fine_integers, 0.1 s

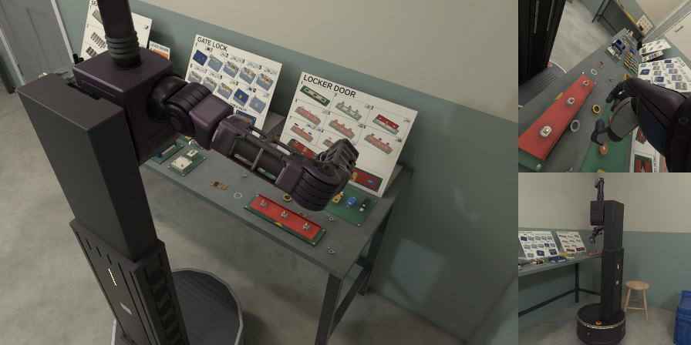R 332 -322 926, 0 0 -100, 0 100 0, 22, tips 13 16 90, 14 63 91, 5 37 63, -8 34 55, -17 33 50. Base. Camera -452 -721 1803, 59 43 -68, 59 -81 0
33247,-32208,92606,-53,-31384,-24,2163,1324,1563,9011,1367,6302,9128,514,3670,6276,-812,3413,5544,-1750,3286,4999,0,0,0

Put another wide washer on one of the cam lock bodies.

33246,-32187,92390,-53,-31391,-1,2173,1318,1560,9003,1367,6358,9165,512,3670,6284,-814,3412,5555,-1729,3289,5004,-17,10,-2
